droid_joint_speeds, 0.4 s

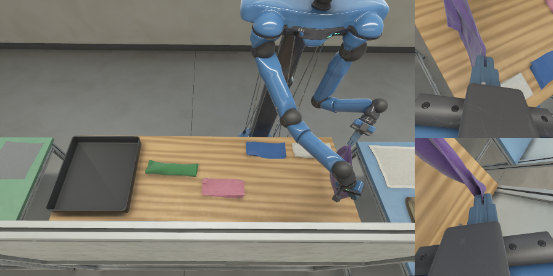R joints -26 54 49 27 -75 -119, 695 193 278, 21 59 -78, 50 62 60, 2. L joints 39 -6 139 50 -109 -49, 412 273 275, 59 -46 -67, -62 -79 0, 2. Torso joints 786. Base. Camera 1029 -481 1278, -54 0 -84, -1 100 1

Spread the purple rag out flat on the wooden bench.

[0.00, 0.03, -0.05, 0.00, -0.02, -0.06, 0.96, 0.00, 0.01, 0.00, 0.00, -0.01, 0.01, 1.00, 0.000, 0.000, 0.000, 0.000]
